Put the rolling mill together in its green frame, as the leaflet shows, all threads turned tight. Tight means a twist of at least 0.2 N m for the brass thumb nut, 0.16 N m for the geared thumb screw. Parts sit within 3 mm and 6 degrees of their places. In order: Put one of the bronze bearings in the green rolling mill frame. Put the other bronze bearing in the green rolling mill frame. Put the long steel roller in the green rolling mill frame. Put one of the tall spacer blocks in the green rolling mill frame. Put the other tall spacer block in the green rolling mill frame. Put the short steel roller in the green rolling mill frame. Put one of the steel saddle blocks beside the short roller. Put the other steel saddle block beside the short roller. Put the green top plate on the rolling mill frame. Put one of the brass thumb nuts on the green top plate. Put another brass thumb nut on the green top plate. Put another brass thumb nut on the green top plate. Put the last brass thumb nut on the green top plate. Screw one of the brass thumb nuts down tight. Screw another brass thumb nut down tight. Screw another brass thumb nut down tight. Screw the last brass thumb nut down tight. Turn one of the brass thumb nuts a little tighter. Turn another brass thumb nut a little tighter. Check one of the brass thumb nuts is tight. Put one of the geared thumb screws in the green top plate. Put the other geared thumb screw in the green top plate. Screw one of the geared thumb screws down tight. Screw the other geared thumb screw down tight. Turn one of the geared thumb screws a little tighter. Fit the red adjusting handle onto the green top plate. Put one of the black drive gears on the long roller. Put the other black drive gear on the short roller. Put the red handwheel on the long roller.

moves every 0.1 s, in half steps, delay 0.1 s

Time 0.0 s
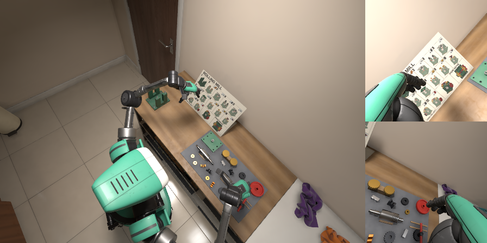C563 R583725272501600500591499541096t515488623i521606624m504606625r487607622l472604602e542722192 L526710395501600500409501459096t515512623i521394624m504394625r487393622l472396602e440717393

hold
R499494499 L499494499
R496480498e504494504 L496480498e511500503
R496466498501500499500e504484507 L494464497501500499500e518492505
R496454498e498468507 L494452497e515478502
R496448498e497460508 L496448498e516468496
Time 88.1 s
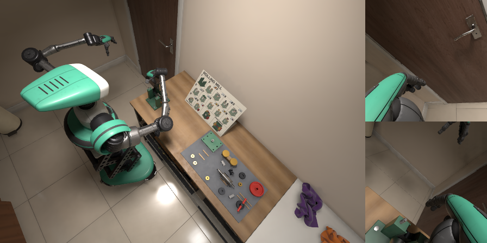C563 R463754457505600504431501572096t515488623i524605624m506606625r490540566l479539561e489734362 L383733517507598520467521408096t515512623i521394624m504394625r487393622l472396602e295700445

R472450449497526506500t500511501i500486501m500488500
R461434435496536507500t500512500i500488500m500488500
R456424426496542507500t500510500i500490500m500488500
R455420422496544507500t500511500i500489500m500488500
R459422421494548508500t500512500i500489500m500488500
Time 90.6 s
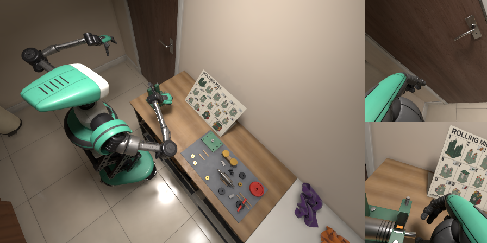C563 R488768428488596527590499544033t515523624i524570625m506571625r490540566l479539560e496742325 L383733517507598520467522408096t515512623i521394624m504394625r487393622l472396602e295700445

hold
hold
hold
R500498500
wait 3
R496516507
R490532512
R488544511
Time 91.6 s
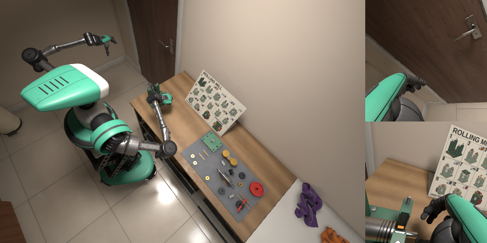C563 R487770430488596526590499544033t515523624i524570625m506571625r490540566l479539560e496742325 L383733517507598520467522408096t515512623i521394624m504394625r487393622l472396602e295700445

R493548510
R494542505501500499500
R499530501
R499516499e500498497
hold
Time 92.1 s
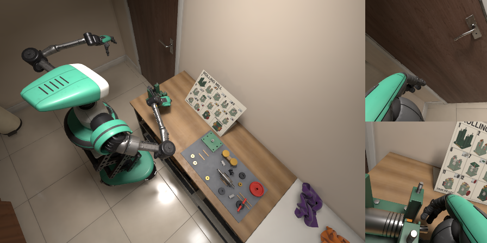C563 R486781431489596527590498544033t515523624i524570625m506571625r490540566l479539560e494747326 L383733517507598520467521408096t515512623i521394624m504394625r487393622l472396602e295700445

R500498500
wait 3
Rt500505500i500496500m500495500
hold
Rt500505500i500496500m500495500
Rt500504500i500496500m500495500
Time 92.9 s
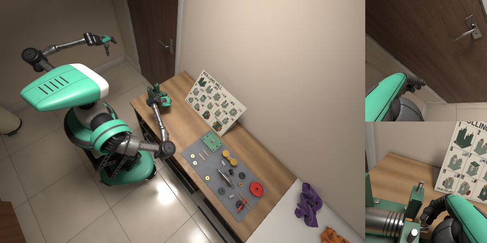C563 R486781431489596527590498544026t515526624i524568625m506567625r490540566l479539560e494746326 L383733517507598520467521408096t515512623i521394624m504394625r487393622l472396602e295700445

Rt500504500i500496500m500495500
Rt500504500i500495500m500495500
Rt500504500i500495500m500495500
Rt500504500i500495500m500495500
Rt500504500i500495500m500500499
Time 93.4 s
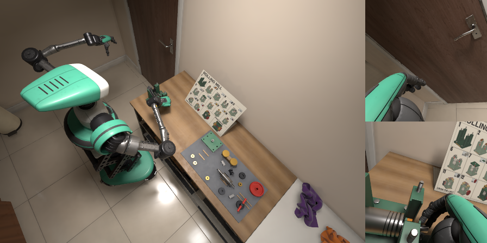C563 R486781431489596527590498544013t515532624i524561625m506560626r490540566l479539560e494746326 L383733517507598520467521408096t515512623i521394624m504394625r487393622l472396602e295700445

Rt500499500i500495500
Rt500499500i500495500
Rt501512496i499495498m500493498r500500499l500500499
Rt502522492i498492496m500489496r500500497l500500497
hold
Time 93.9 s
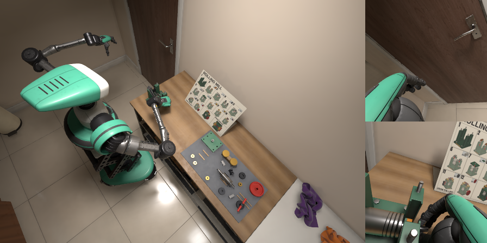C563 R486781431489596527590498544010t515533624i524556626m506559625r490540566l479539560e494746326 L383733517507598520467521408096t515512623i521394624m504394625r487393622l472396602e295700445

Rt503522492i498490496m499489496r500500497l501500497
Rm499489495r500500497l501501498
Rl501501498
Rt503522491i497489495r500500497l500500498
Rm500488494l500500498
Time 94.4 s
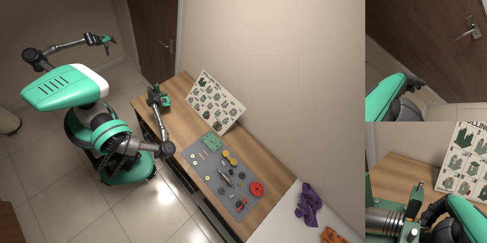C563 R486781431489596527590498544007t515536624i524557625m506559625r490540560l479540555e494746326 L383733517507598520467521408096t515512623i521394624m504394625r487393622l472396602e295700445

Rt503523490r500501497l500500498
R499498501t504524490i498488495l500501498
R497496503m498487494l500501498
R496496504t504525489r500501499
R494496505t504527489i498487495m499486493l500501499
R494498505t505528487i498486494m500485492r499501499
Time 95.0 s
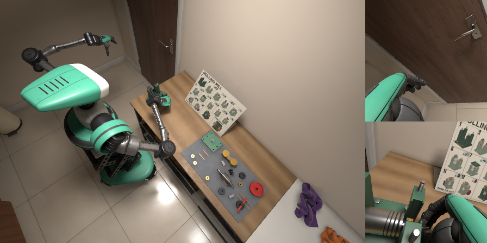C563 R485781432489596527590498544006t514536624i523557625m505559625r490541557l478541551e494746326 L383733517507598520467521408096t515512623i521394624m504394625r487393622l472396602e295700445

R494498505500500500500r499501499
R493500507
R493502507r500501499
R494502505
R496500501
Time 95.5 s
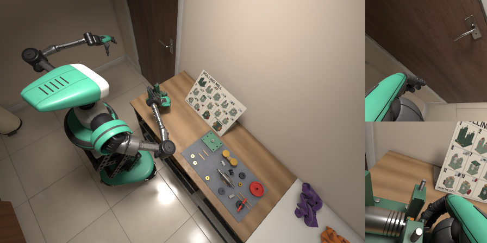C563 R485782432489596526590498543006t514536624i525556625m505559625r490543556l478542551e494747327 L383733517507598520467522408096t515512623i521394624m504394625r487393622l472396602e295700445

R499500499
R500500500
R500500500
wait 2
Rt503515495i498493497m500492496
Rt499500500i500499500m500500501
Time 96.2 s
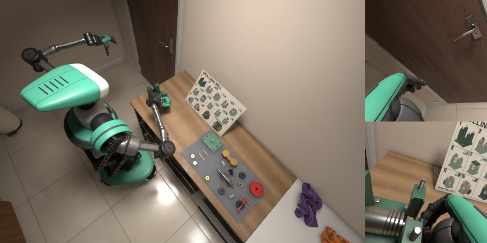C563 R485782431489596527590498543006t515536624i525556625m506559625r490543556l478542551e494747326 L383733517507598520467522408096t515512623i521394624m504394625r487393622l472396602e295700445

Rt500499500i500501500m500501500
Rt500499500i500502500m500501500
Rt500499499m500502499
Rt500498500i500503500m500503500
Rt500491500i500509500m500509500r500500503l501498502
Rt501490500i499511500m500510500r500499504l500499503
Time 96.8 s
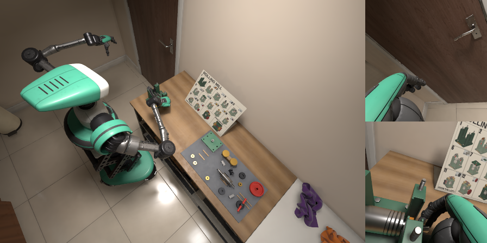C563 R485782432489596527590498544014t514533624i525560625m506563625r490543556l478542551e494747326 L383733517507598520467521408096t515512623i521394624m504394625r487393622l472396602e295700445

Rt501492500m500506500r500498507l500498506
Rl500499504
Rm501500500r500501503
Rr500500502l501500502
Rr500500502
Rr500499503
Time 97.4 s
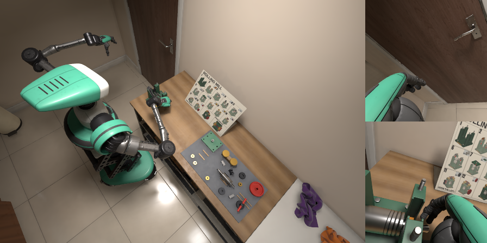C563 R485782431489596527590498544032t515523624i524570625m507570625r490541564l479539558e494747326 L383733517507598520467521408096t515512623i521394624m504394625r487393622l472396602e295700445

Rr500499501l500500501
Rr500499501l500500501
R501484499
R503454497
R516436482
R538436462497500500500
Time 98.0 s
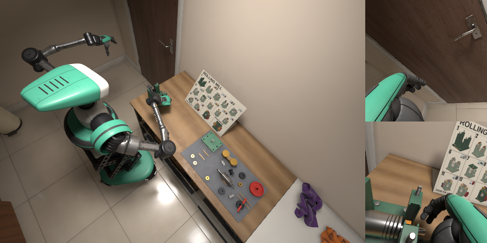C563 R486776431489596527590498544032t515523624i524570625m507570625r490540566l479539559e494746326 L383733517507598520467521408096t515512623i521394624m504394625r487393622l472396602e295700445

R559452440494502500500
R574478423493504498500e510460420
R582496415493504498500e502458408
R584500414493504498500e493458408
R582498415492504497500
